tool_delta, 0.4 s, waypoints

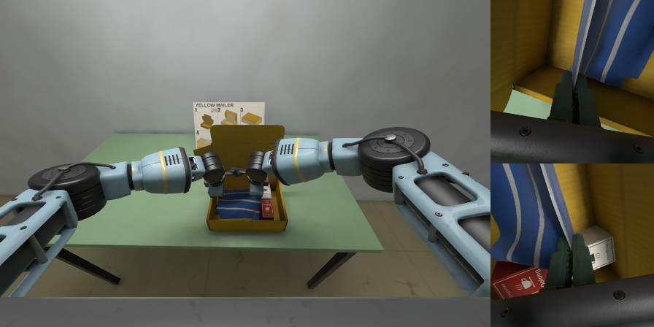R 41 544 438, 0 95 30, 1 -30 95, 4. L -104 549 436, 1 96 30, -2 30 -95, 3. Base. Head 0 42. Camera 1439, 0 67 74, 100 0 0

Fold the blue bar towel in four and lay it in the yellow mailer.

R498511558487500500522 L499490558513499499522 B500500500
